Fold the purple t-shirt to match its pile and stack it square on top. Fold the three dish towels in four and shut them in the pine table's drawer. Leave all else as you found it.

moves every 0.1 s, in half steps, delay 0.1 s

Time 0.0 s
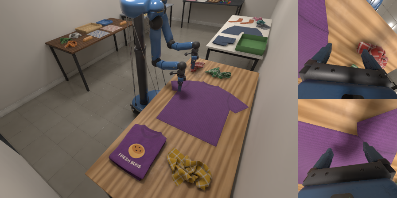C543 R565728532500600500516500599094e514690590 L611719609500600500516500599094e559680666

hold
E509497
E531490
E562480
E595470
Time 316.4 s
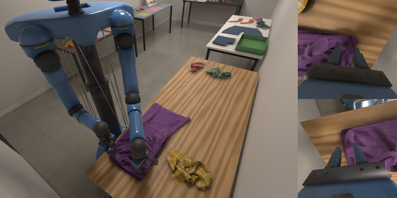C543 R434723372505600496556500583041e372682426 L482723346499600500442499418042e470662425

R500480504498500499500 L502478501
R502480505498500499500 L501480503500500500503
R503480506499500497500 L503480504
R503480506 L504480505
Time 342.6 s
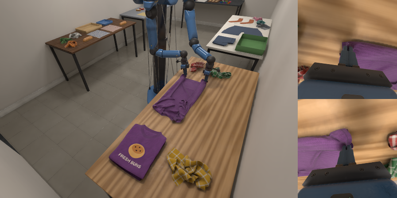C543 R594737595520597486555500583003e509682635 L636736566498600501445500416004e615667641

R525524484491500484500 L472526523512500516500
R518522487491500486500 L477524517509500512500
R513518493493500492500 L484518512506500510500
R506510497497500496500 L493510505
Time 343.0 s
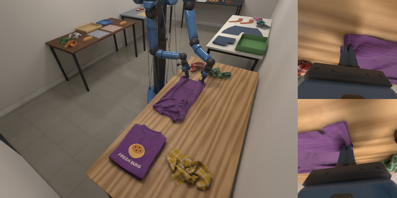C543 R599742591530593480555500583003e508682635 L631741570487599509445500417004e615666639

hold
hold
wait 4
L501500503
hold
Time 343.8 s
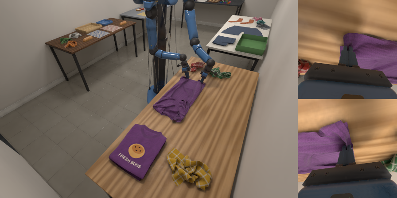C543 R600743591531593479555500583003e508682635 L630742570485598510445500416004e615666639

hold
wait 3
R504502502 L499502502
R505506503 L500508504
R505508503 L502510505500502500500
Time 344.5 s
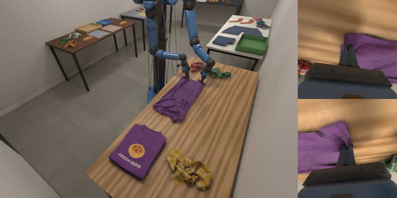C543 R600743591531593479555500583003e509682635 L630742570485598509445500416004e615666639

R504508502 L502508505
hold
hold
L500500500
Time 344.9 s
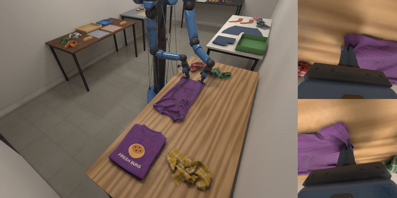C543 R601745592531593479555500583003e509682635 L630744571485598510444500417004e615667640

hold
R502500501
R502500501500500500510 L500500500500500500510
L500500500500500500508
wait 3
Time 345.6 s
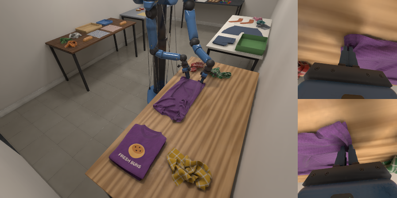C543 R601745592531593479555500583013e509682635 L630744571485598509444500417010e615667640

hold
hold
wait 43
R500500500498500499507 L500500500500500500508
hold
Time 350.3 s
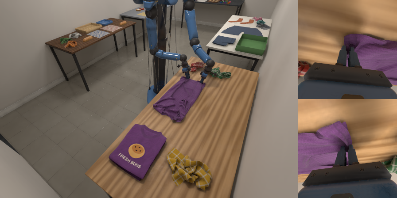C543 R601745592531593479555500583013e509682635 L630744571485598510444500417012e615667640

L500498500
hold
R500500500500500500510 L500500500500500500508
hold
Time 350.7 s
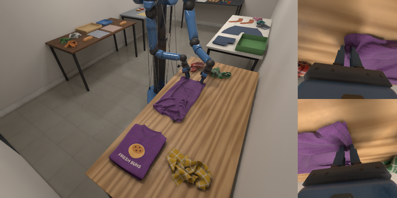C543 R601745592531593479555500583028e509682635 L630744571485598510444500417028e615667639

R500498500500500500506 L500500500500500500506
hold
hold
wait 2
R497488501 L500486500
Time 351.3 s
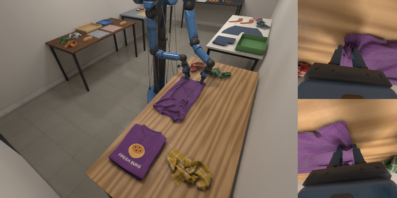C543 R601744592531593479555500583034e509682635 L631744571485598510444500417034e615666639

R496474503 L500472500
R494462503502500501500 L503462499
R493454505502500501503 L503454499501500498503
R494450503502500501500 L503450499501498498503
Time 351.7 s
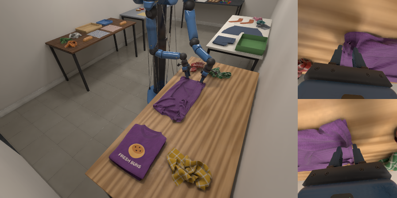C543 R600739592531593479555500583034e508682635 L631739571485598509444500417034e615667640

R494450503503500504500 L503450499499498497503
R494450503505500507500 L504450497497500496503
R495450504507500508500 L504450497496500495500
R496450503507500508500 L504450497497500494500
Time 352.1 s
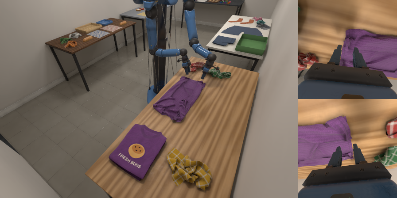C543 R598727593528594482555500583037e510682635 L632726571488599508445500416037e614669642

R496452503504500509500 L504452497497500494500
R496462503505500507500 L503462499497500496500
R497474501504500505500 L500474500499500497500
R500486500 L500486500499500497500
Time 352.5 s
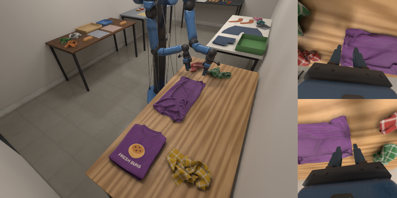C543 R598717593523596486555499583037e514682633 L632717570492600505445500416037e614669643

hold
hold
hold
B501499500
B503494500
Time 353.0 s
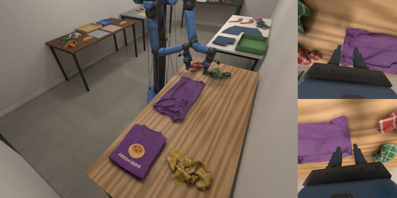C543 R598716593522597486555499583037e514682632 L632716570493600505445500416037e613669643

R498500499 B506488500
B510481500
R496500495500500500500 B514474499
B517468499
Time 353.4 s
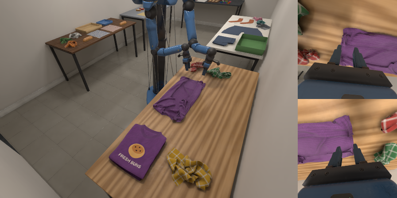C543 R594716588522597486555500583037e509682625 L629716565493600505445500416037e609669635

B519464500
B522459500
L500500500 B524455499
B526451499
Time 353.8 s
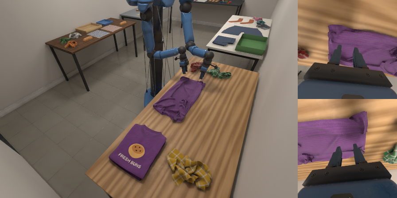C543 R583716571522597486555500583037e498682608 L618716548493600505445500417037e597669618

B528447499
B530443499
B532441499
B533440499
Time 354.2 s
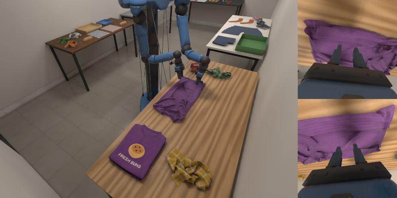C543 R567716548522597486556500583037e482682584 L602716525493600505445500417037e581669594

B532439499
B532439499
B533439499
B532440499
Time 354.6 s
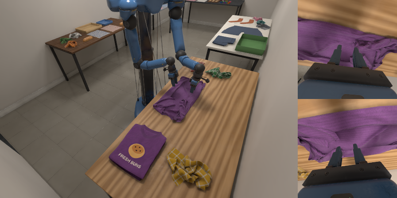C543 R549716522522597486556500583037e464682558 L584716498493600505444500417037e564669568

B531441499
B530443499
B529446499
B527451499
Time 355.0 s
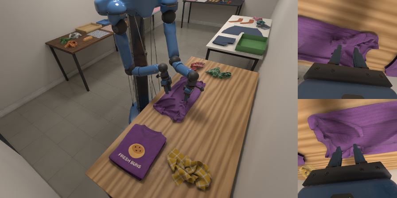C543 R534716500522597486556499583037e452682540 L569716476493600505444500417037e551669549

B525455499
B522459500
B519463500
B516469499
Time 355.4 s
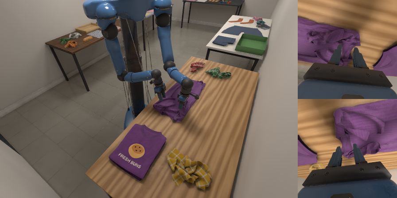C543 R521716480522597486556499583037e439682521 L555716456493600505444501417037e538669530

B513475499
B510481500
B507486500
B504493500
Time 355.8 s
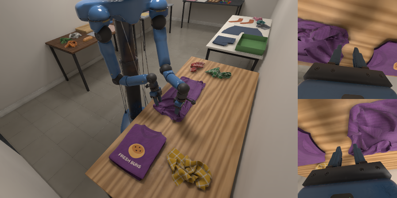C543 R513716469522597486556499583037e431682510 L547716445493600505444501417037e530669518

hold
hold
hold
hold
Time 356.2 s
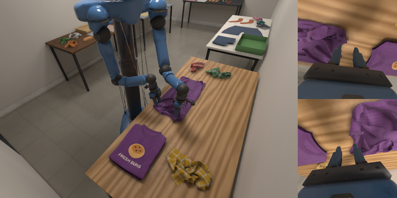C543 R512716467522597486556499583037e430682508 L547716444493600505444500417037e529669517

hold
hold
R507506508 L499506502
R518514518500500500505 L499514506502500501506
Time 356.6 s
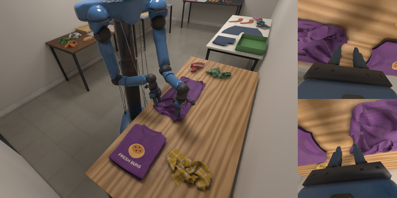C543 R512716468522597486556500583037e430682508 L547716444493600505444500417037e529669517

R526520525 L497522510501500503500
R528526528498500499509 L497526510501500503512
R528530528 L497530510503500504500
R526530525501498498513 L496532507501498503514
